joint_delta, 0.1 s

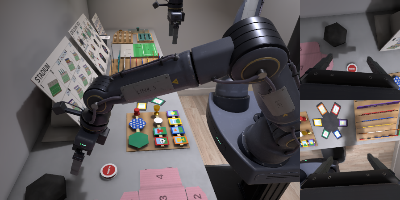R joints 16 -9 2 101 -19 84 -13, 311 -371 255, 0 0 -100, 0 -100 0, 110. L joints -3 42 0 73 -22 46 2, 648 201 106, 36 -7 -93, -18 -98 1, 110. Torso joints 443. Base. Camera 491 612 567, -6 -82 -57, -100 7 1

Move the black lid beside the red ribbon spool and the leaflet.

L561567524396515487419500 B500500500
